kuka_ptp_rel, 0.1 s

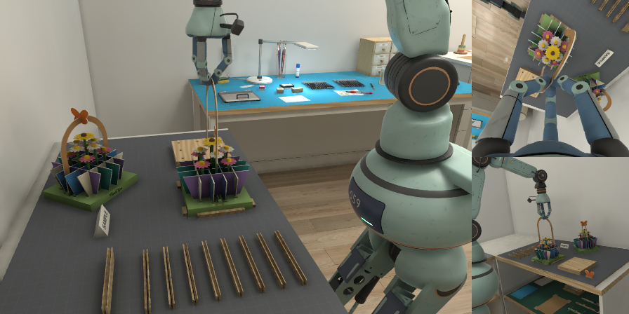R joints 17 6 101 3 65 -18, 412 -126 298, 0 0 -100, 100 -1 0, 0, tips 0 -8 147, 5 4 146, -6 5 146. Torso joints 277. Base. Camera 558 696 486, -22 -88 -41, -97 24 0

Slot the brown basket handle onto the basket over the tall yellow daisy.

PTP_REL {A1 -0.10, A2 0.34, A3 0.84, A4 0.01, A5 -1.20, A6 0.05}
GRIP(8.2)
